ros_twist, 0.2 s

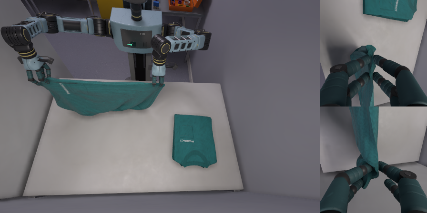R 500 -435 369, 24 0 -97, 97 0 24, 1, tips 19 -5 129, 19 12 132, -19 28 131, -19 -28 131. L 501 127 368, 24 0 -97, 97 1 24, 0, tips 19 4 131, 19 -11 131, -19 -13 131, -19 4 132. Base. Camera 963 75 1056, -43 9 -90, 1 100 9

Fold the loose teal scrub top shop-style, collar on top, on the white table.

right_twist: {linear: {x: 0.001, y: 0.003, z: 0.119}, angular: {x: 0.00, y: 0.00, z: 0.00}}
right_gripper: {position: 0.000}
right_thumb: {thumb_x: 0.000, thumb_y: 0.000, thumb_z: 0.000}
right_index: {index_x: 0.000, index_y: 0.000, index_z: 0.000}
right_middle: {middle_x: 0.000, middle_y: 0.000, middle_z: 0.000}
right_ring: {ring_x: 0.000, ring_y: 0.000, ring_z: 0.000}
left_twist: {linear: {x: -0.006, y: -0.001, z: 0.117}, angular: {x: 0.00, y: 0.00, z: 0.00}}
left_gripper: {position: 0.000}
left_thumb: {thumb_x: 0.000, thumb_y: 0.000, thumb_z: 0.000}
left_index: {index_x: 0.000, index_y: 0.000, index_z: 0.000}
left_middle: {middle_x: 0.000, middle_y: 0.000, middle_z: 0.000}
left_ring: {ring_x: 0.000, ring_y: 0.000, ring_z: 0.000}
cmd_vel: {linear: {x: 0.000, y: 0.000}, angular: {z: 0.00}}
